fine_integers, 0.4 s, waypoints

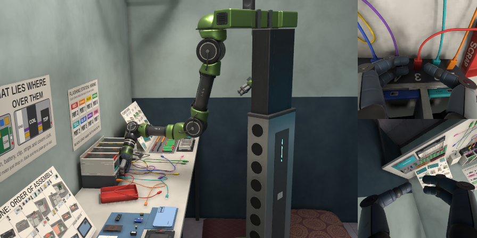R 420 -454 331, 57 46 -68, -40 88 26, 19, tips 0 -19 130, 12 17 131, -12 18 130. L 430 517 40, 9 21 -97, -64 76 10, 27, tips 0 21 129, 12 -23 130, -12 -23 131. Base. Camera -1059 1514 735, 71 -67 -23, -69 -72 -3
42045,-45367,33142,-3719,23490,5196,1937,0,-1876,12976,1152,1750,13071,-1152,1793,13050,43022,51718,4014,-10067,27983,2501,2698,0,2075,12923,1152,-2333,13017,-1151,-2334,13073,0,0,0

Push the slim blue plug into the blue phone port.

42038,-45352,33154,-3715,23487,5206,1922,0,-1895,12985,1151,1764,13072,-1152,1786,12974,42974,48605,7227,-9204,28289,2544,2138,0,1875,12923,1151,-1885,13072,-1152,-1904,13011,21,-11,-1
